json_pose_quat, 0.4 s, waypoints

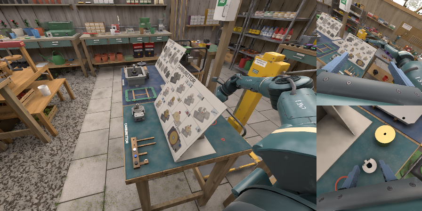R 509 -605 45, 44 33 -84, 61 -79 1, 54. L 414 144 436, 2 -99 -16, -97 -5 22, 110. Base. Camera 105 -42 513, 69 -39 -61, -49 -87 0
{"right": {"position": [0.509, -0.605, 0.045], "rotation": [0.087, -0.907, -0.310, -0.272], "gripper": 0.054}, "left": {"position": [0.414, 0.144, 0.436], "rotation": [0.503, 0.598, -0.469, 0.411], "gripper": 0.110}, "base": [0.000, 0.000, 0.000]}

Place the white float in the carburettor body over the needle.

{"right": {"position": [0.517, -0.597, 0.018], "rotation": [0.089, -0.905, -0.316, -0.271]}}
